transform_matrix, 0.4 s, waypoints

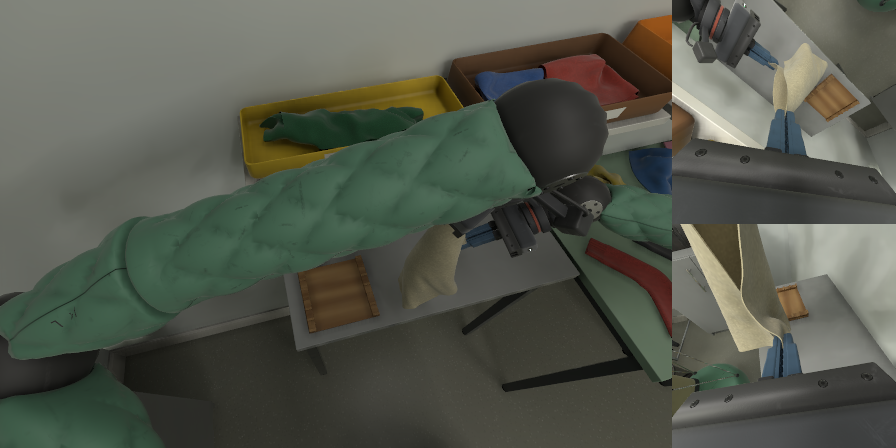R 663 -87 177, 7 84 -53, 100 -4 7, 2. L 628 -4 367, 28 -11 -95, -44 87 -23, 2. Base. Camera 417 211 748, 52 -9 -85, -21 -98 -3
right matrix: -0.033 0.997 0.072 0.663 0.536 -0.043 0.843 -0.087 0.843 0.067 -0.533 0.177; gripper: 0.002
left matrix: -0.855 -0.435 0.283 0.628 -0.481 0.870 -0.113 -0.004 -0.197 -0.232 -0.953 0.367; gripper: 0.002
base: 0.000 0.000 0.000

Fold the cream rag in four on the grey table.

right matrix: -0.008 0.995 0.099 0.652 0.617 -0.073 0.783 -0.107 0.787 0.067 -0.614 0.190; gripper: 0.000
left matrix: -0.941 -0.193 0.279 0.626 -0.241 0.959 -0.148 0.000 -0.239 -0.206 -0.949 0.365; gripper: 0.000
